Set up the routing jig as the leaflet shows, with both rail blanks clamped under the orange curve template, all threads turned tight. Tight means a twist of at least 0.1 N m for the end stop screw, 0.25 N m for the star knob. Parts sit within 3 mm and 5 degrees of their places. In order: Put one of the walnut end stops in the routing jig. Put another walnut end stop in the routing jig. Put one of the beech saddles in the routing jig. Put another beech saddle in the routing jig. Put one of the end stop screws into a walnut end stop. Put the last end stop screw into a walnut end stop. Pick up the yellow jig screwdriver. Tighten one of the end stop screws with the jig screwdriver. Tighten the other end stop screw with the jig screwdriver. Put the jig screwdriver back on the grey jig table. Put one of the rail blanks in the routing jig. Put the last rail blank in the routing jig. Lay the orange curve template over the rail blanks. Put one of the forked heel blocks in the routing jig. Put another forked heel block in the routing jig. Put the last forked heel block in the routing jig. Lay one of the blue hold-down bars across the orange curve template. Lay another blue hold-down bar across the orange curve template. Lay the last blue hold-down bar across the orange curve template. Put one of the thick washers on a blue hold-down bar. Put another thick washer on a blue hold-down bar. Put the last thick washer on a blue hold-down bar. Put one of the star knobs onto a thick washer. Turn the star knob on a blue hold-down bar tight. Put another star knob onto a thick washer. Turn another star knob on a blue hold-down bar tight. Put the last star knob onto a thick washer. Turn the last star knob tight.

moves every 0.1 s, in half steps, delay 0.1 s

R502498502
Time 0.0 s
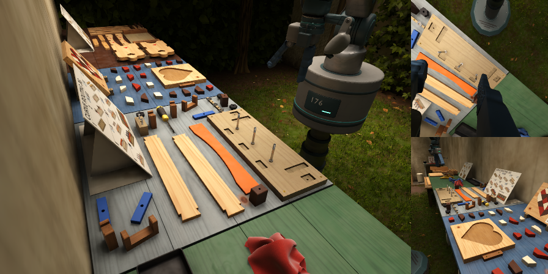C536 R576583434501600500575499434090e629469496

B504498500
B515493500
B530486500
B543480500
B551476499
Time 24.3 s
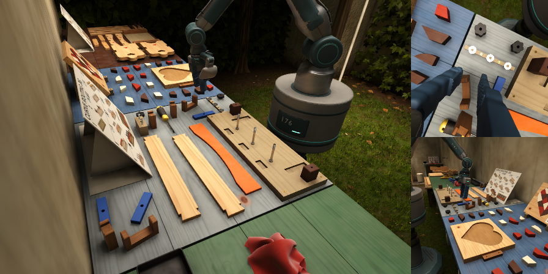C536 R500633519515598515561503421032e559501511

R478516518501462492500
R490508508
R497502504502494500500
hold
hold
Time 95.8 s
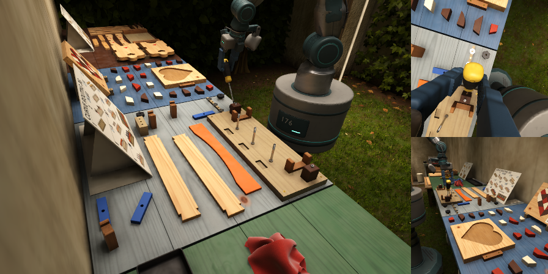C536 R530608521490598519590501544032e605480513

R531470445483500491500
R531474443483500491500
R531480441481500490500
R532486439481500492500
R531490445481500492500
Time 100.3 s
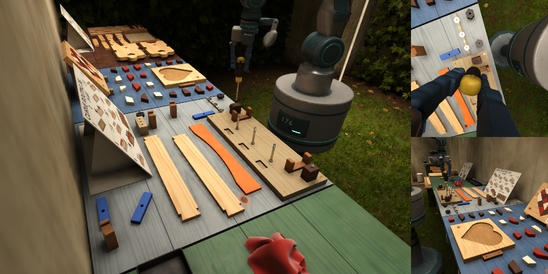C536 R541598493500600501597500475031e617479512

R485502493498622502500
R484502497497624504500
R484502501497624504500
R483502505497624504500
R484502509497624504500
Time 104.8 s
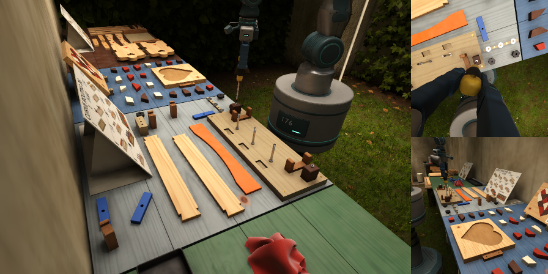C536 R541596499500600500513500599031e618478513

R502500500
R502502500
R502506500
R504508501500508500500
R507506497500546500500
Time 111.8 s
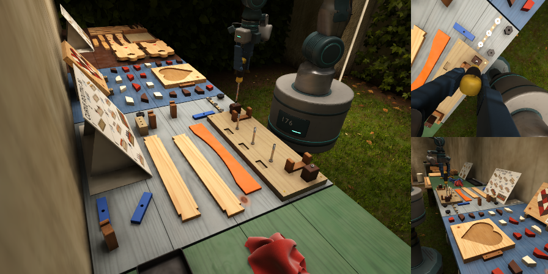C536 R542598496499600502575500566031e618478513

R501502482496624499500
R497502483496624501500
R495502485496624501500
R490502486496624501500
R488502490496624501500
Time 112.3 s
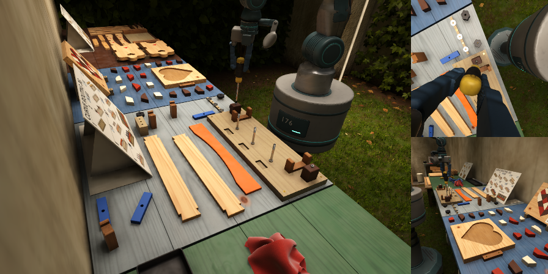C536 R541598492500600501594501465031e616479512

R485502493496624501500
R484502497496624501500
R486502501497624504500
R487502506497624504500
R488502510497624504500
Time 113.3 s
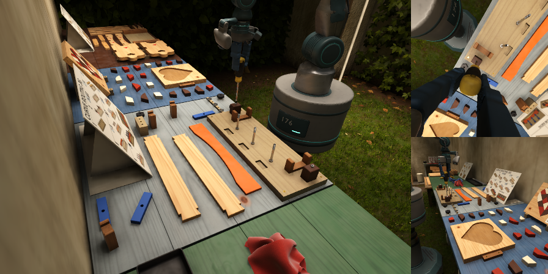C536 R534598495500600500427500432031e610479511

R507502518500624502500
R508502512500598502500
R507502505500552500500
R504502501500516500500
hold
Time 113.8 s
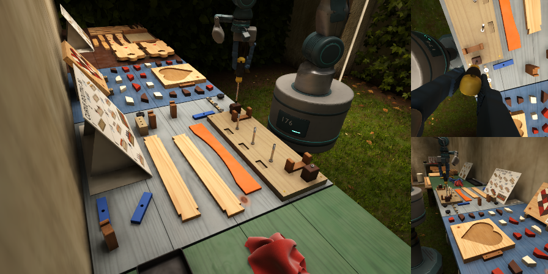C536 R535598498500600501401500512031e611479511

hold
R504496501
R504490499498492500500
R501488494498452500500
R498490487500408500500
R499494484500384500500
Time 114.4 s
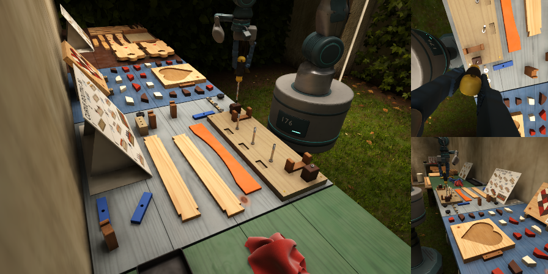C536 R535597497500600500400500501031e612479512

R503496482500380500500
R507496483500378500500
R511498486500378500500
R513498486500378498500
R516498489500378498500
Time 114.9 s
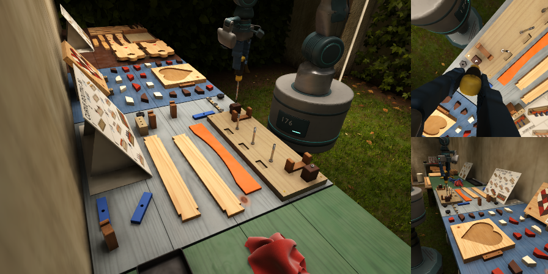C536 R535597493499600500449500414031e612479511

R518496493500378498500
R521496498500378498500
R520498500500378498500
R520498502500378498500
R517498505500378498500
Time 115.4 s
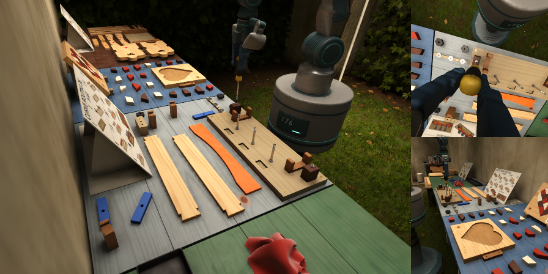C536 R539597492500600500551500414031e615479511

R516496511500378500500
R515498515500378500500
R513498517502378500500
R507498518502376498500
R503496517502376498500
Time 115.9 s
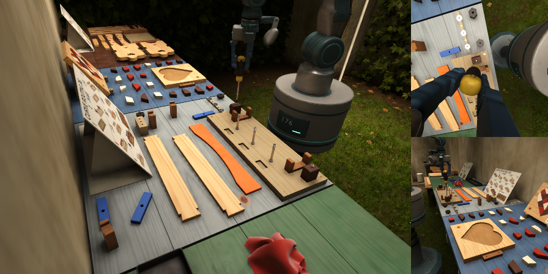C536 R542597494500600500600500503031e619478513

R501496518502378498500
R499498518502378500500
R495498517500378500500
R492498513500384500500
R493498507500424500500
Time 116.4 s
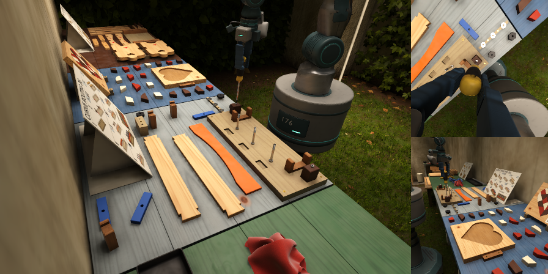C536 R542597498500600500545500589031e619478513

hold
hold
R504496501500500502500
hold
R502496500500498500500
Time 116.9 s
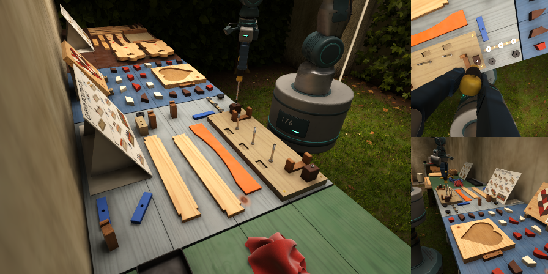C536 R541597499500600500513500599031e618478513

hold
R502498500
hold
R504500503
R502504502
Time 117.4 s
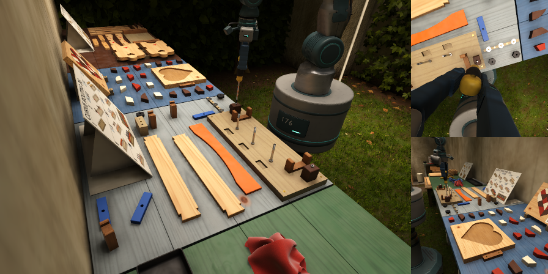C536 R541597499500600500512500599031e618478513

R502510502
R504510499500526500500
R511504494500572500500
R514502488500608502500
R513502484500620502500
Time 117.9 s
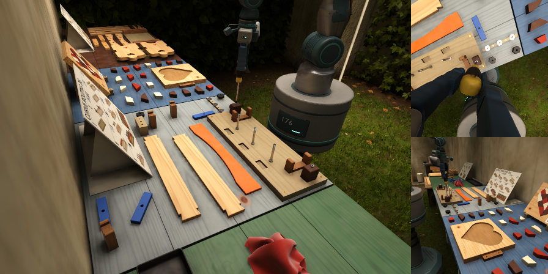C536 R541598499500600500533500594031e617478513

R509502483498622500500
R503502482496624499500
R501502484496624499500
R497502483498624502500
R495502485498624502500
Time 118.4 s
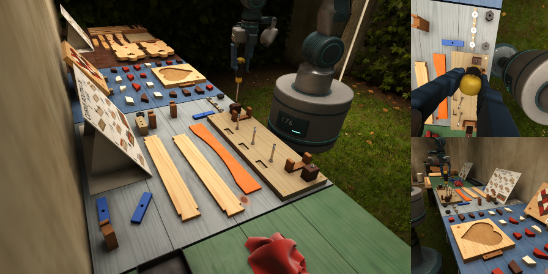C536 R542598495500600501598500518031e617479512

R490502488498624502500
R487502492496624501500
R485502495498624502500
R484502497498624502500
R486502501499622504500
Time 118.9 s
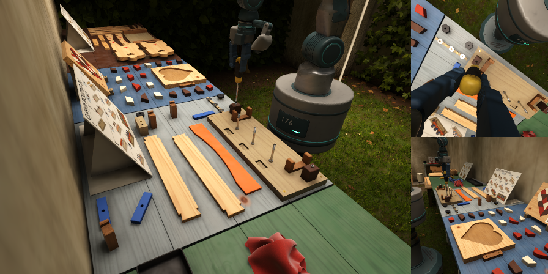C536 R539598492500600501570500429031e613479511

R487502506499622504500
R488502510499624504500
R489502514499624504500
R491502517500624502500
R495502517500624502500
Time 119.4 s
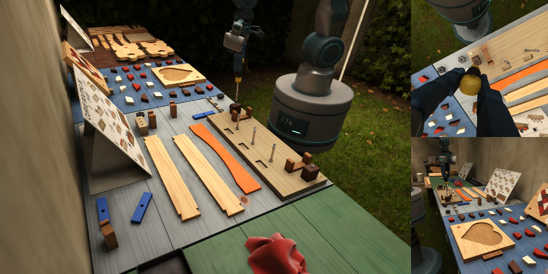C536 R535598493500600500462500408031e611479511

R499504518502624502500
R503504517502624502500
R507504516502624502500
R508504512502598502500
R507504507502552500500
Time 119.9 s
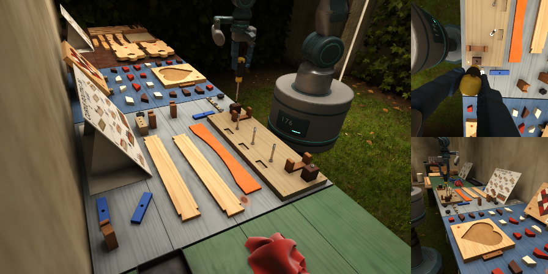C536 R534598497500600500401500489031e611479511

R504504503500516500500
hold
hold
R504496501
R504490501500492500500
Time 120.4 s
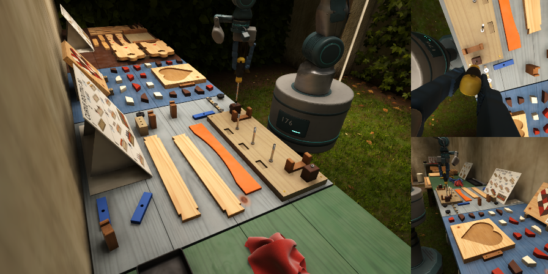C536 R535598498500600500401500512031e611479511

R501488496500454500500
R500490488500410500500
R499494484500384500500
R503496482500378500500
R507498485500378500500
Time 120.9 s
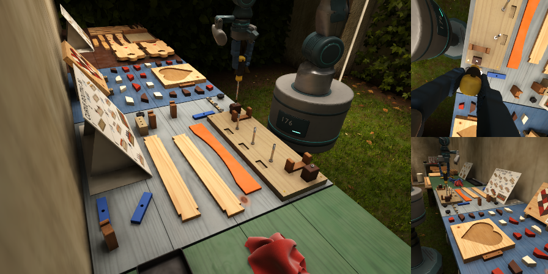C536 R534597496500600500412500452031e611479511

R511498486500378500500
R513496486500378498500
R516496489500378498500
R518498493500378498500
R519498497500378498500
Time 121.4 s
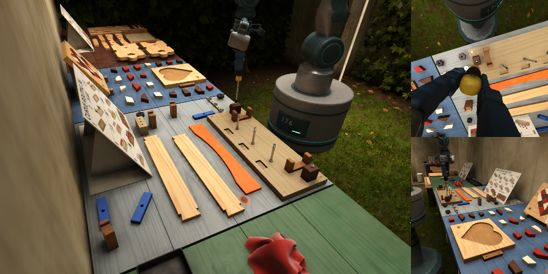C536 R537597492500600500500500400031e613479511

R520498500500378498500
R520496504500378500500
R517496507500378500500
R516498511500378498500
R514498513502378498500
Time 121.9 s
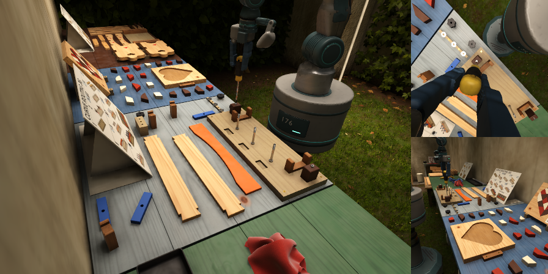C536 R541597493500600500588500452031e617479512

R512498514502376498500
R507496516502376500500
R505498517500378498500
R501498518500378498500
R497498518502378500500
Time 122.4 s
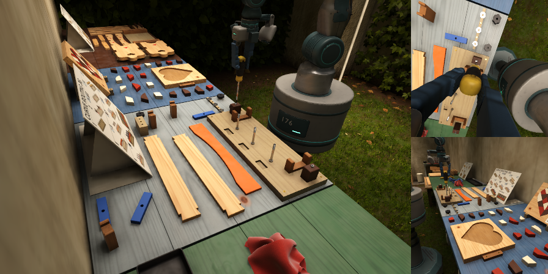C536 R542597496500600500590500545031e619478513

R493498517502378500500
R493496513502386500500
R495498507500424500500
hold
R502498500500494500500
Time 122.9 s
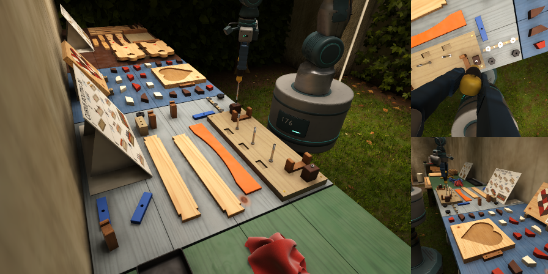C536 R540597499500600500514500599031e618478513

R502496500
hold
hold
R502500500
R502502500
R502508500
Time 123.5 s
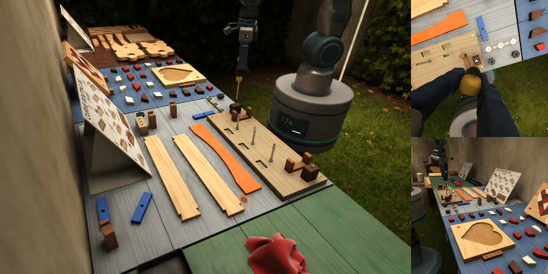C536 R540597499500600501513499599031e617479513

R505508497500524502500
R511504494500570502500
R514502488500606502500
R513502484498622502500
R509502483498624500500
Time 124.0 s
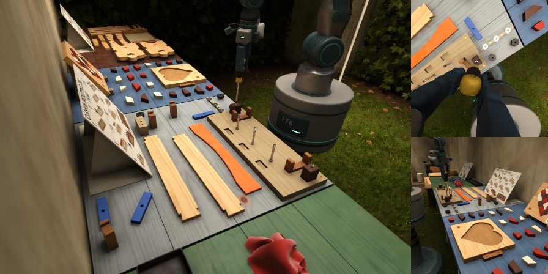C536 R541598498499600501551500586031e617478512

R503502482498624500500
R501500482496622499500
R497502483496624501500
R495502485495624503500
R490502488498624502500
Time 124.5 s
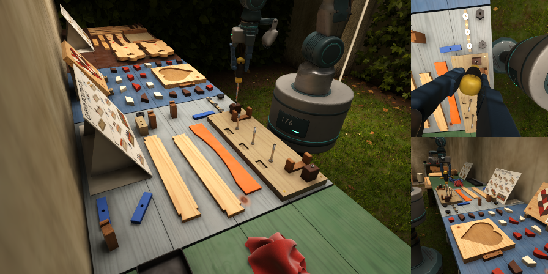C536 R542598494500600501600500496031e616479512

R488502490498622502500
R485500493498622502500
R486500497497622504500
R485500503497624504500
R485500505497624504500
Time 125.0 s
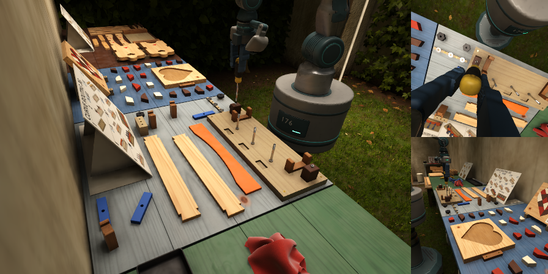C536 R538599492501600501545501411031e612479511

R486502510499624504500
R490502512499624504500
R491502515499624504500
R495502517499624504500
R499502518502622502500
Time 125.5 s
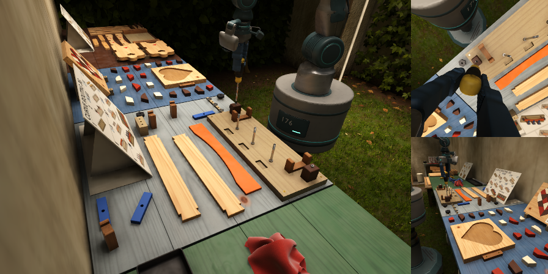C536 R535599494501600500443500418031e610479511

R503502517502622502500
R505502515502624502500
R508502512502598502500
R507502505500552502500
hold
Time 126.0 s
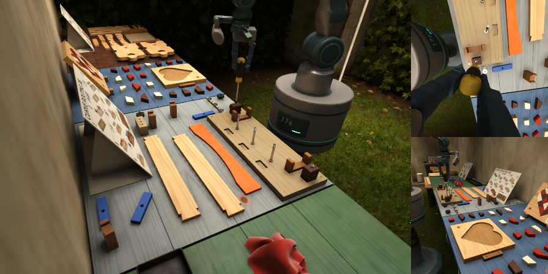C536 R534599497500600500400500500031e611479511

R502502500500502500500
hold
hold
R504494501
R504488501500492502500
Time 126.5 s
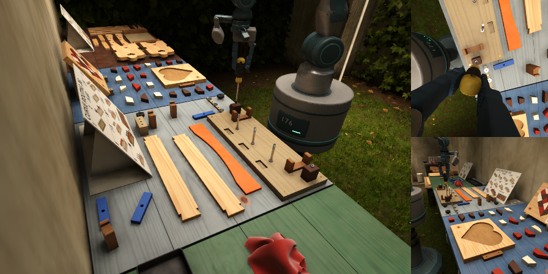C536 R535599498500600500401500513031e611479511

R501486494500452500500
R498490487500408500500
R499496484500384498500
R503498484500380500500
R507498485500378500500
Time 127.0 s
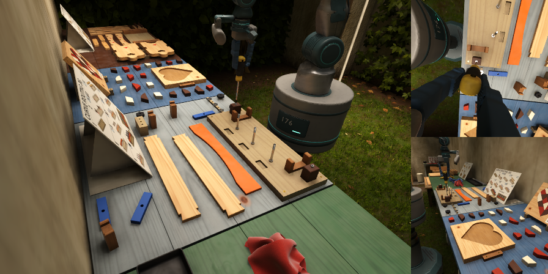C536 R534597496500600500408500461031e611479511

R511496486500378500500
R513496486500378498500
R516496491500378498500
R518498493500378498500
R519498497500378498500
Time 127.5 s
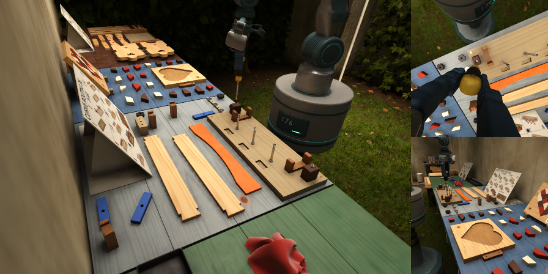C536 R536597492500600500479500402031e613479511

R520498500500378498500
R520496504500378498500
R517496507500378498500
R516498511500378498500
R514498513500376500500
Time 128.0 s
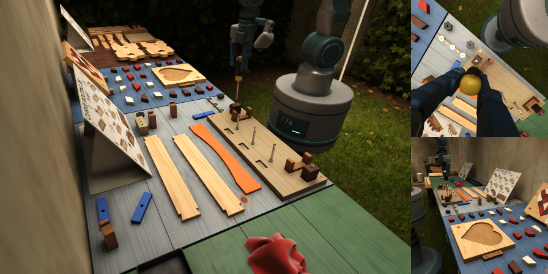C536 R540597492500600500582500443031e616479512

R512498514502376500500
R507496516502378500500
R503498517502378498500
R501498518500378498500
R497498518502378500500
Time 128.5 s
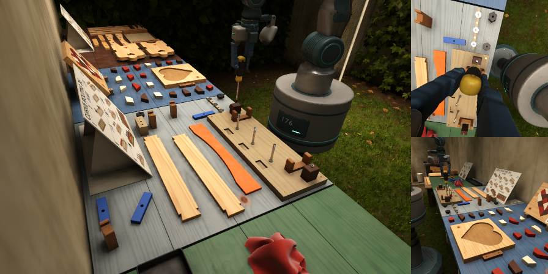C536 R542597495500600500594500535031e618478513

R495498515502378500500
R492498513502384500500
R495498507500424500500
hold
hold
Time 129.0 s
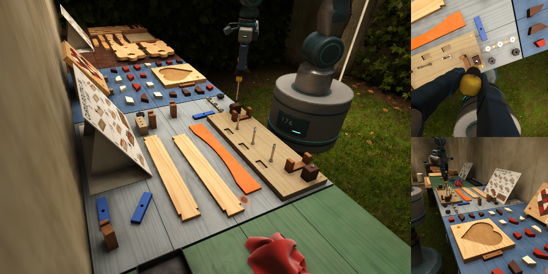C536 R540597499500600500515500599031e617479513

R502496500500500500500
R502496500500498500500
hold
hold
R502500500
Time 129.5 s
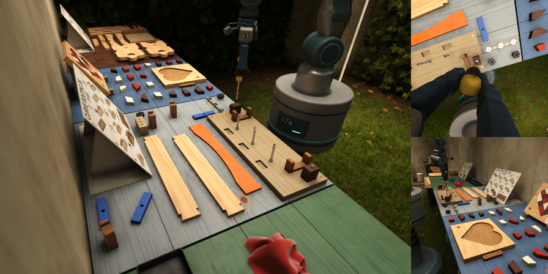C536 R540597499500600500513500599031e617479513

R502504502
R502508502
R502508500500506500500
R507506497500540500500
R512502492500578502500
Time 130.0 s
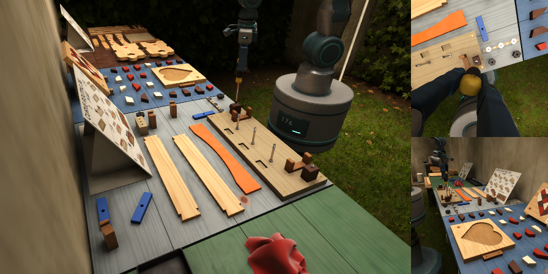C536 R540599499500600500516500599031e616479512

R514502490500600502500
R513502486500606502500
R509502485498606500500
R505502487498606500500
R501502486496606499500
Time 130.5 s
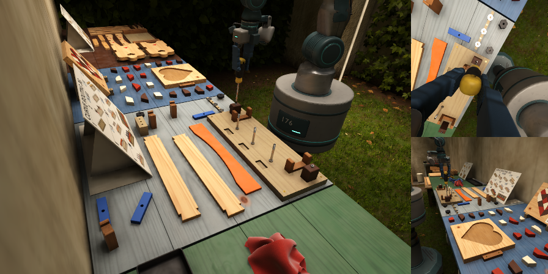C536 R542599496499600501586500552031e618478512

R501502486498604502500
R500502490498588502500
R499502494498570502500
R497502495498560502500
R497502495498558502500
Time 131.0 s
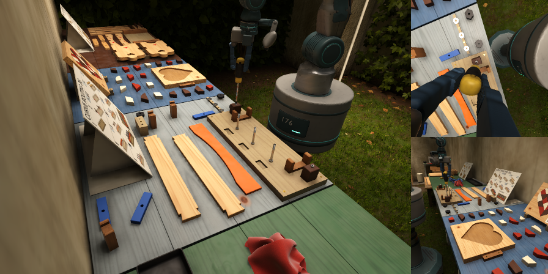C536 R541599493500600501598500478031e616479512

R497502495498558502500
R497502495498558502500
R495502495500558502500
R494502497500558502500
R494502499498558502500
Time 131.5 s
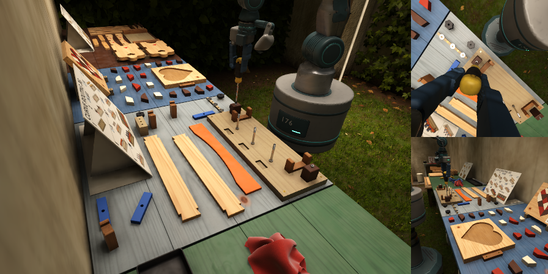C536 R540599492500600501575501434031e614479511

R494502499498558502500
R494502499500558502500
R494502499500558502500
R496502501500558502500
R495500503497556504500
